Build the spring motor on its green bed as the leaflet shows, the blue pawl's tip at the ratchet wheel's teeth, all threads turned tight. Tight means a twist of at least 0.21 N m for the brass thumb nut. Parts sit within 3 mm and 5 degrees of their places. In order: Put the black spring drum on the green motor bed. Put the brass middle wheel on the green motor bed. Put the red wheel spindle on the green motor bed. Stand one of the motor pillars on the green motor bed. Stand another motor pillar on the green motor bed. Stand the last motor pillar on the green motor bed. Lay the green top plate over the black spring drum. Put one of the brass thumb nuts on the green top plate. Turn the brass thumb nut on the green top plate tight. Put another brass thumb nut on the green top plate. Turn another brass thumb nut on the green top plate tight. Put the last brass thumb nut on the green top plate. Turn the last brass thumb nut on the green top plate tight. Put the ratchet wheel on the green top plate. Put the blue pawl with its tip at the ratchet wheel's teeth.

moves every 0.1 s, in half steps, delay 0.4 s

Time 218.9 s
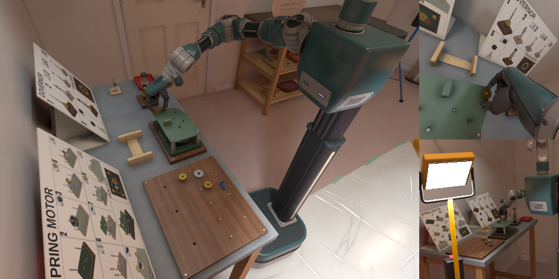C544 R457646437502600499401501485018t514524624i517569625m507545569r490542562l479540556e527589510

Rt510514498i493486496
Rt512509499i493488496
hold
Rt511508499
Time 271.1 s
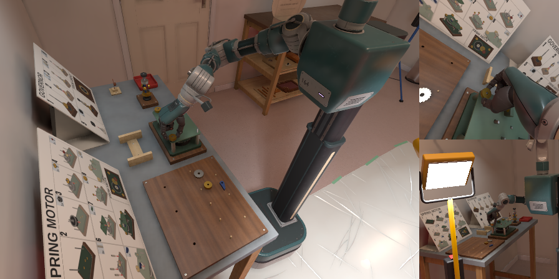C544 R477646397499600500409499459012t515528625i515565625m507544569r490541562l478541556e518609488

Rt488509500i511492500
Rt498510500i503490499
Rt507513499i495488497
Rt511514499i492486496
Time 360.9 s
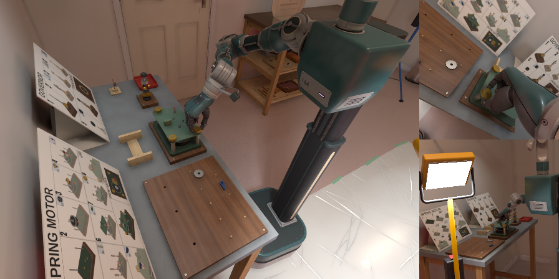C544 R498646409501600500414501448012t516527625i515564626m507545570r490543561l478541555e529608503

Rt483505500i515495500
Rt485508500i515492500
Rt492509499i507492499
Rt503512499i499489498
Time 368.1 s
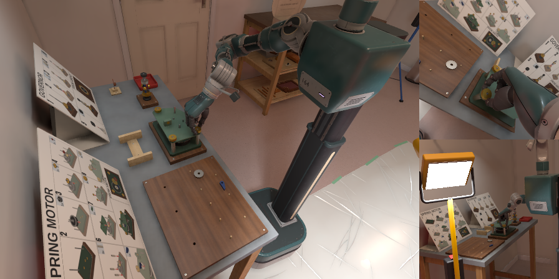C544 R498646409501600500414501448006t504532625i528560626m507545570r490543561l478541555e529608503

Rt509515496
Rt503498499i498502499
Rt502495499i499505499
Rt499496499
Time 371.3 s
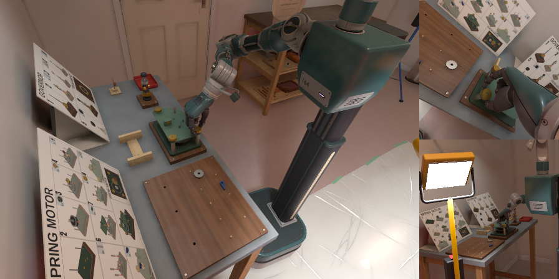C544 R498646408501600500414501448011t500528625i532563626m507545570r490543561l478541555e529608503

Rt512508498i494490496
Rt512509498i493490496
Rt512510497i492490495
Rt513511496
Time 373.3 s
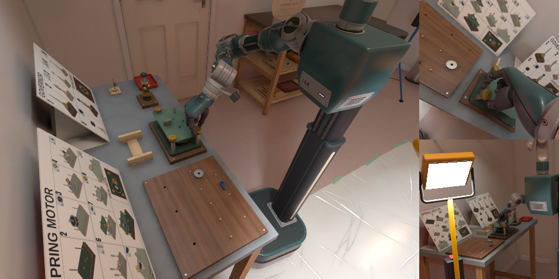C544 R498646408501600500414501448008t499530625i532562626m507545570r490543561l478541555e529608503

Rt513508499i493490496
Rt513509497i493490495
Rt513511497i493490495
Rt513512496i493489495
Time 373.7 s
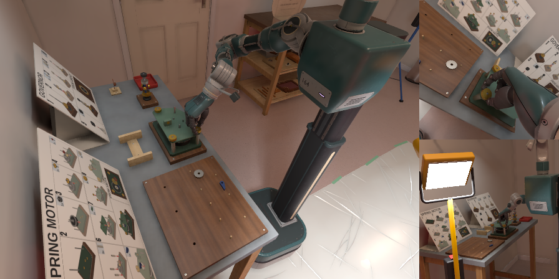C544 R498646409501600500414501448004t502533625i529559626m507545570r490543561l478541555e529608503

Rt512513496i493488496
Rt511515495
hold
Rt503499500i498502500
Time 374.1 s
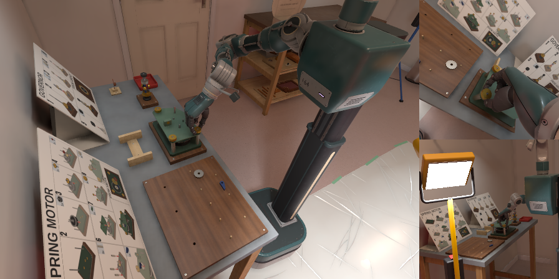C544 R498646409501600500414501448010t508529625i524562626m507545570r490543561l478541555e529608503

Rt502496500i499505500
Rt501496500
Rt496498499i505503499
Rt488501500i512499500
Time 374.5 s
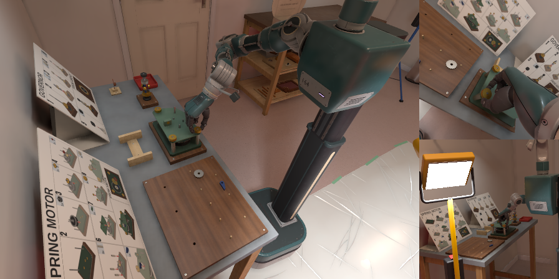C544 R498646409501600500414501448012t516527625i516564626m507545570r490543561l478541555e529608503

Rt483506500i516495500
Rt485508500i513493500
Rt494510499i505491499
Rt504512499i496488498
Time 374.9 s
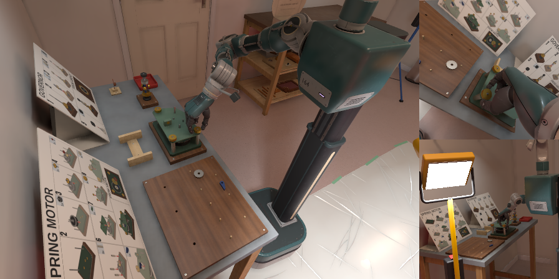C544 R498646408501600500415501448018t516523625i516568626m507545570r490543561l478541555e529608503

Rt511514498i492486496
Rt512509500i493489497
Rt512508499
Rt513508498i494490496
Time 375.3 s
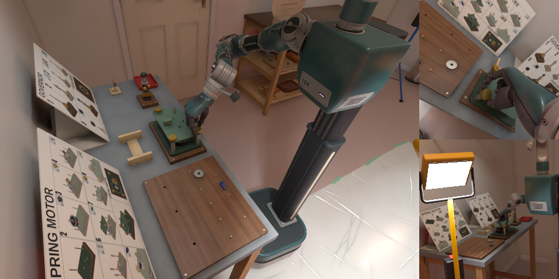C544 R498646408501600500414501448005t499532624i532560625m507545570r490543561l478541555e529608503

Ri493490496
Rt513510497i492490495
R504500499t513511496i492489495
Rt513513496i493488495
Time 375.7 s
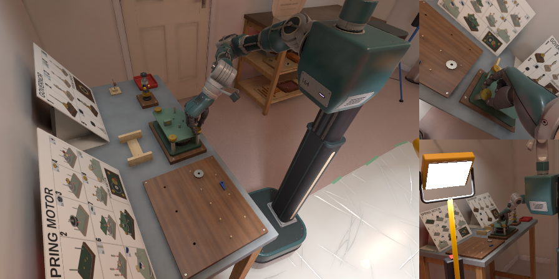C544 R498646409501600500414501448004t503533625i529559626m507545570r490543561l478541555e529608503

Rt512514496i495487496
hold
Rt504500500i497501500
Rt502497500i498504500
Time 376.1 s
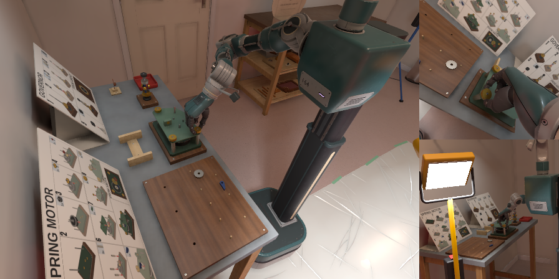C544 R498646409501600500415501448011t509528625i521563626m507545570r490543561l478541555e529608503

Rt502496500i499505500
Rt498497499i502504499
Rt490499499i509501499
Rt484504500i515496500
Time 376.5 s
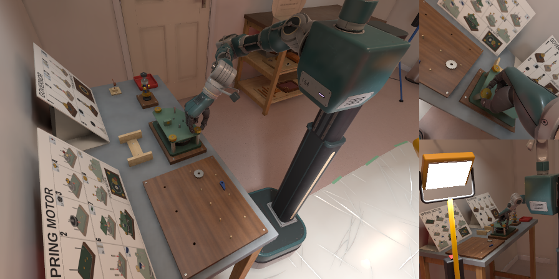C544 R498646409501600500415501448014t516526625i515565626m507545570r490543561l478541555e529608503

Rt484507500i516493500
Rt491509500i509491500
Rt501511499i500489498
Rt509514499i493486497
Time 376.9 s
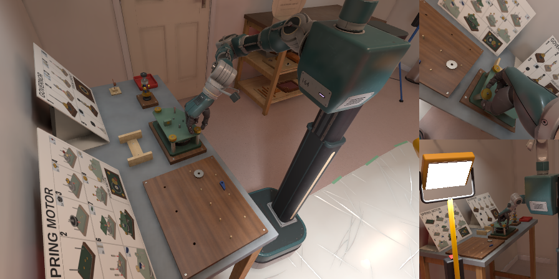C544 R498646408501600500415501448018t511523624i520569625m507545570r490543561l478541555e529608503

Rt511513498i492486496
Rt511508499i493490497
Rt512508499
Rt513508498i493491496
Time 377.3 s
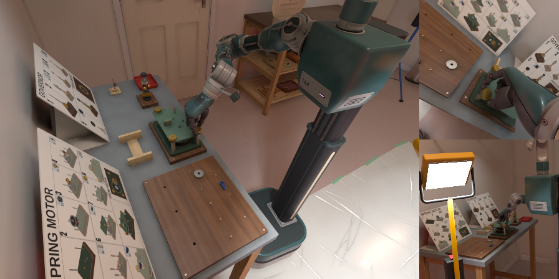C544 R498646409501600500414501448003t501533624i531558625m507545570r490543561l478541555e529608503

Rt513509497i493490495
Rt513511496i492490495
Rt512512496i492489495
Rt512513496i493488496
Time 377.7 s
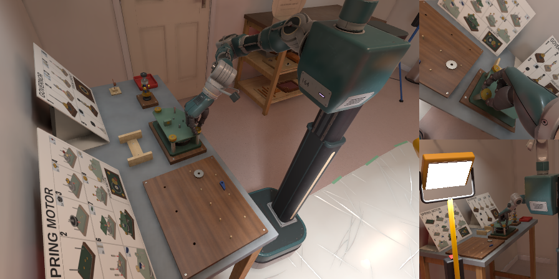C544 R498646409501600500415501448005t504532625i529559626m507545570r490543561l478541555e529608503

hold
Rt508516496
Rt503499500i498502500
Rt502496500i499505500
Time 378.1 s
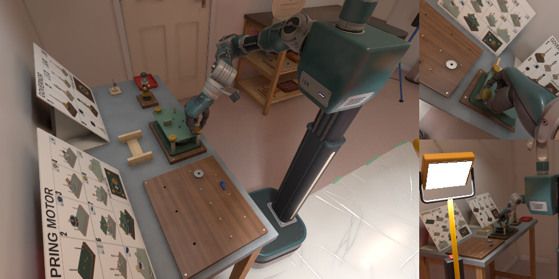C544 R498646409501600500415501448011t511528625i520563626m507545570r490543561l478541555e529608503

Rt500496500
Rt494498500i506503500
Rt486502500i512498500
Rt483506500i516494500
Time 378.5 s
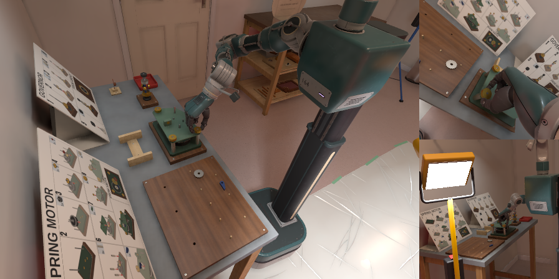C544 R498646409501600500415501448014t517526625i515565626m507545570r490543561l478541555e529608503

Rt487508499i512492499
Rt497510499i504491499
Rt506513499i496488498
Rt510514498i492486496
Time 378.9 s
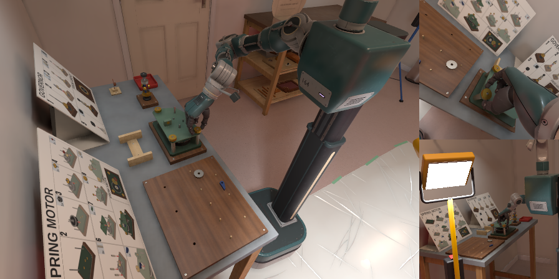C544 R498646408501600500415501448018t511524625i521568626m507545570r490543561l478541555e529608503

Rt512509500i493489497
hold
Rt512508499i493490496
Rt512509497i492490495
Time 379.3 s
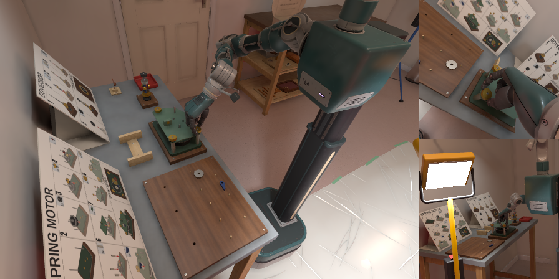C544 R498646409501600500414501448003t501534624i531558625m507545570r490543561l478541555e529608503

Rt513510496
Rt513511496i493489495
Rt512513496i494488496
Rt511514496i495487496
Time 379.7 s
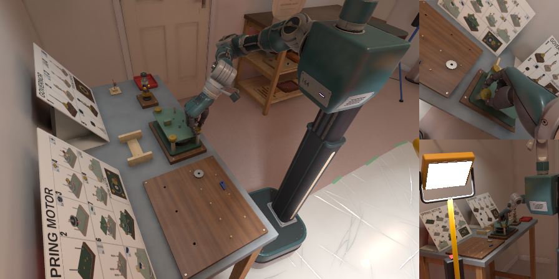C544 R498646409501600500415501448006t504532625i528560626m507545570r490543561l478541555e529608503

hold
Rt504500500i497501500
Rt502496500i498504500
Rt501496499i498505499
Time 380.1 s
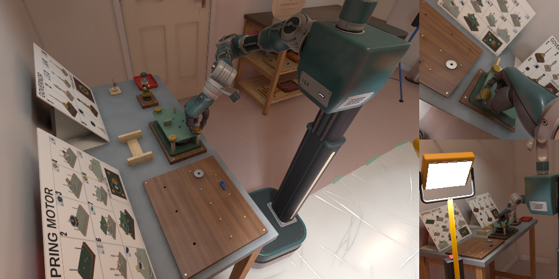C544 R498646409501600500415501448012t513527625i519564626m507545570r490543561l478541555e529608503

Rt497497499i503503499
Rt489500500i510500500
Rt484505500i516496500
Rt484508500i515493500
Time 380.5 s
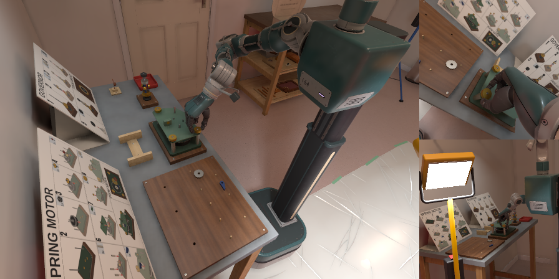C544 R498646409501600500415501448016t517525625i515566626m507545570r490543561l478541555e529608503

Rt492509500i507491500
Rt502511499i498489498
Rt510514499i492486497
Rt513509499
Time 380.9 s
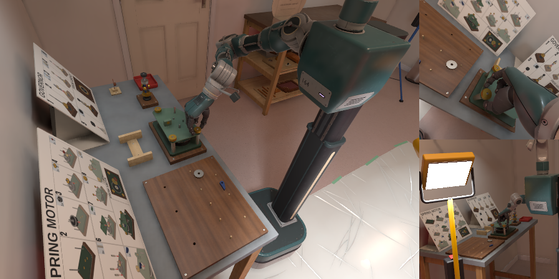C544 R498646409501600500414501448015t504525625i527566626m507545570r490543561l478541555e529608503

Ri494490497
Rt512508499i494490496
Rt512509498i493490496
Rt512510497i492490495
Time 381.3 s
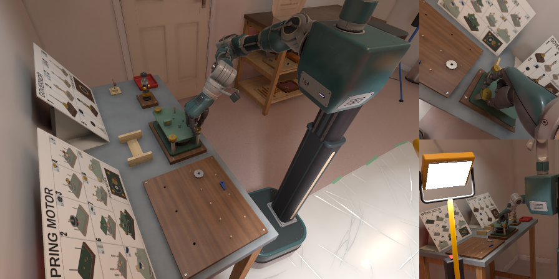C544 R498646409501600500414501448002t501534624i530558625m507545570r490543561l478541555e529608503

Rt513511496i493489495
Rt512512496i493488495
Rt512514495
Ri496486496
